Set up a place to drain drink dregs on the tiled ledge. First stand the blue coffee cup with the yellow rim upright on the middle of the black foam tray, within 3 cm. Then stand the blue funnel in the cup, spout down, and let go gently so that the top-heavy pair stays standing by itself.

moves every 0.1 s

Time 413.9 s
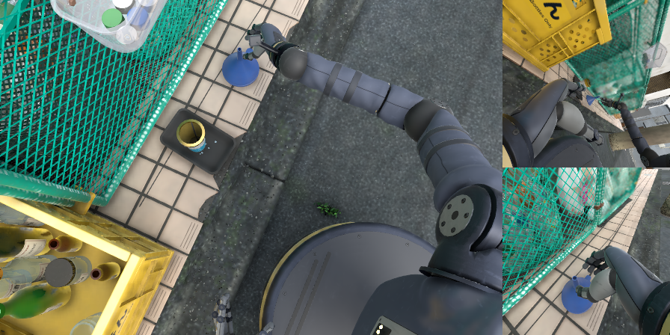C579 R504730374442581511518500598037t515521625i521573625m504573626r487573622l473575609e598683305 L504713205542483589587480455096t515512623i521394624m504394625r487393622l472396602e537685088

R484521503t500505500i500496500l500495500
R488516502t500501499i500501500m500499499l500497500e484503498
R493510501t500505499i500498500m500498499
R497505500t500501500i500497500m500499500
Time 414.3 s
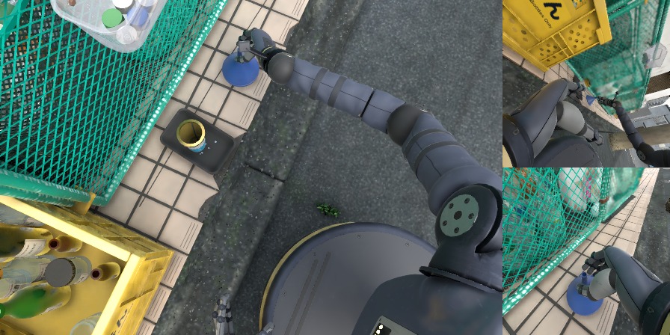C579 R499737375442581511518500598028t515526624i521571625m504568625r487568622l472570609e591685304 L504713205542483589587480455096t515512623i521394624m504394625r487393622l472396602e537684088

Rt500502500i500498500m500499500
Rt500506499i500497500m500498500
R500499500t500499500i500499500m500501500
Rt500502500i500497500m500496500r500495500l500496500
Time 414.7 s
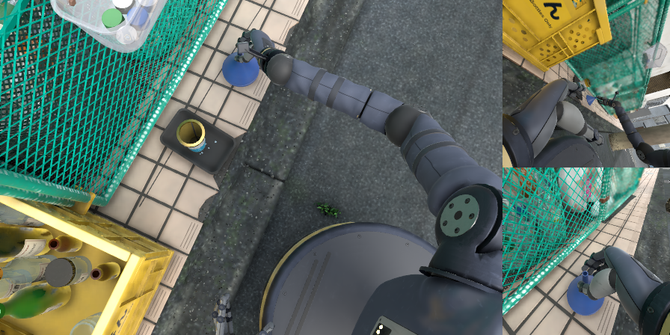C579 R499738375442581511518500598021t515530623i521567625m504566625r487568622l472570609e590686303 L504713205542483589587480455096t515512623i521394624m504394625r487393622l472396602e537685088

Rt500501501i500496500m500496500r500494500l500495500
Ri500496500m500495500r500494500l500495500
Rt500503500i500496500m500495500r500494500l500495500
Rt500504500i500496500m500495500r500494500l500495500
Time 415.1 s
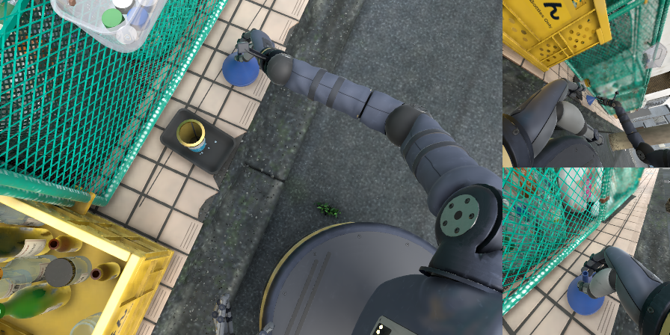C579 R499738375442581511518500598016t515531624i521563625m504561625r487561622l472564609e590686303 L504713205542483589587480455096t515512623i521394624m504394625r487393622l472396602e537685088

Rt500504500i500496500m500495500r500494500l500495500
Rt500499500i500495500m500501500r500494500l500495500
Ri500495500m500501499r500494500l500495500
Ri500495500l500495500
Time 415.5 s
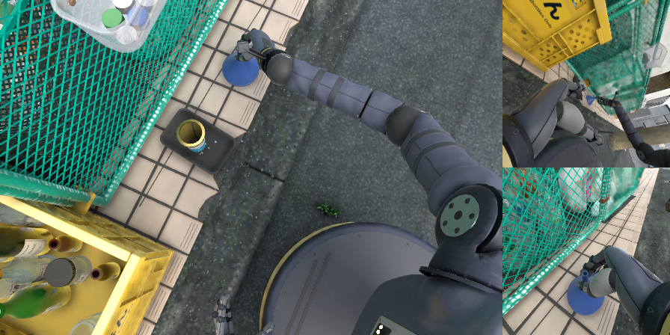C579 R499738375442581511518500598013t516531625i521557625m504561626r487553622l472558609e590686303 L504713205542483589587480455096t515512623i521394624m504394625r487393622l472396602e537685088

Ri500495500l500495500
Ri500494500
Rt500505499i500498499r500501500l501500500
Rt500509498i500497498m500498500l501500500
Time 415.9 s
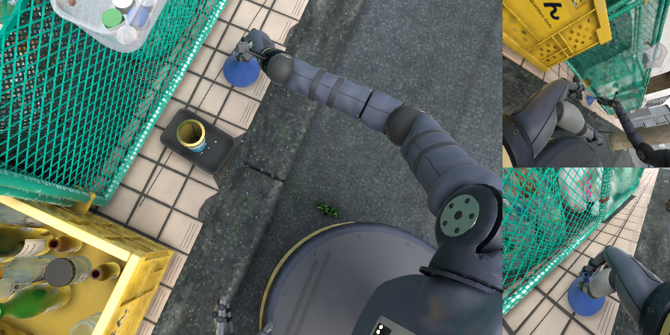C579 R499738375442581511518500598011t515531624i521552626m504561625r487551622l472553609e590686303 L504713205542483589587480455096t515512623i521394624m504394625r487393622l472396602e537685088

Rt500507499i500499499
Rr500500499
Rt500504499i500499499m500498499r501499499
Rt500505498i500498499m500497499
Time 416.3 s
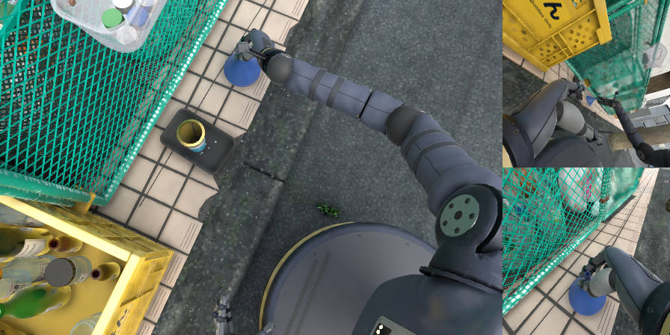C579 R499738375442581511518500598006t516535624i521551625m504560625r487552621l473554609e590686303 L504713205542483589587480455096t515512623i521394624m504394625r487393622l472396602e537685088

Rt500506498
Rm500497499r500498500l500499500
R500499500
R500495500t499506499m500496499
R500490500
